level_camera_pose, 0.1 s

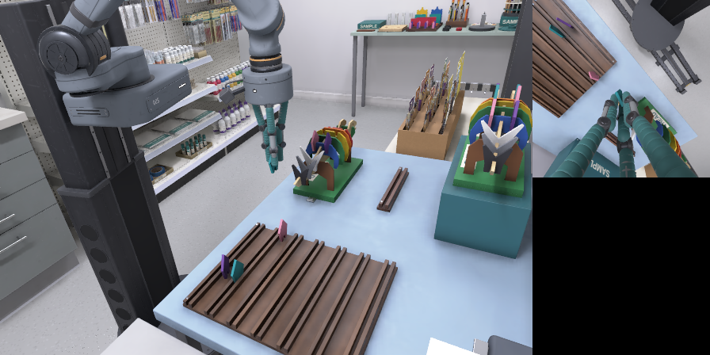R -16 373 743, 0 100 0, -86 0 51, 11. Base. Camera 1342, -5 49 87, 100 9 0
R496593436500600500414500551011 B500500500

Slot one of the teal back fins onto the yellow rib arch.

R502588444500600500414500551000
